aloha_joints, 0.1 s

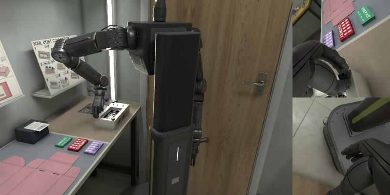R joints 1 22 -118 37 -31 -17 26, 0 -291 511, 28 -49 -82, -41 71 -57, 81, tips 13 -10 103, 18 89 104, 3 90 105, -11 90 102, -24 88 86. L joints 76 47 -131 112 83 -76 -143, 261 277 836, 0 0 -100, 85 -52 0, 16, tips 11 -25 104, 20 -53 105, 7 -55 106, -8 -36 47, -18 -36 43. Torso joints 830. Base. Camera -882 587 1400, 81 -46 -36, -48 -88 2
[1.327, 0.819, -2.289, 1.948, 1.454, -1.331, -2.500, 0.20, 0.011, -0.025, 0.104, 0.020, -0.053, 0.105, 0.007, -0.055, 0.106, -0.008, -0.036, 0.047, -0.018, -0.036, 0.043, 0.026, 0.378, -2.062, 0.645, -0.545, -0.298, 0.458, 1.00, 0.013, -0.010, 0.103, 0.018, 0.089, 0.104, 0.003, 0.090, 0.105, -0.011, 0.090, 0.102, -0.024, 0.088, 0.086, 0.830, 0.000, 0.000, 0.000]

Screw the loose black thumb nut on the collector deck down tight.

[1.293, 0.910, -2.216, 1.896, 1.596, -1.251, -2.376, 0.23, 0.011, -0.023, 0.104, 0.020, -0.055, 0.105, 0.007, -0.057, 0.106, -0.009, -0.036, 0.047, -0.018, -0.036, 0.043, 0.026, 0.377, -2.062, 0.645, -0.545, -0.298, 0.458, 1.00, 0.013, -0.010, 0.103, 0.018, 0.089, 0.104, 0.003, 0.090, 0.105, -0.011, 0.090, 0.102, -0.024, 0.088, 0.086, 0.830, 0.000, 0.000, 0.000]
